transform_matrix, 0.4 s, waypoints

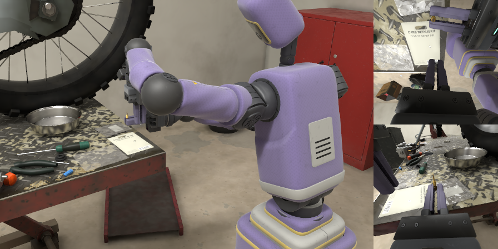R 360 332 33, 13 99 0, 99 -13 0, 5. L 289 335 65, 1 0 -100, -14 -99 0, 5. Camera -538 761 447, 75 -52 -39, -56 -83 2
right matrix: 0.000 0.991 0.133 0.360 -0.002 -0.133 0.991 0.332 1.000 -0.001 0.002 0.033; gripper: 0.005
left matrix: 0.991 -0.136 0.008 0.289 -0.136 -0.991 0.004 0.335 0.008 -0.005 -1.000 0.065; gripper: 0.005

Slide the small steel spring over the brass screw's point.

right matrix: 0.001 0.991 0.133 0.360 -0.002 -0.133 0.991 0.332 1.000 -0.001 0.002 0.033; gripper: 0.004
left matrix: 0.990 -0.141 -0.001 0.339 -0.141 -0.990 0.002 0.337 -0.001 -0.002 -1.000 0.090
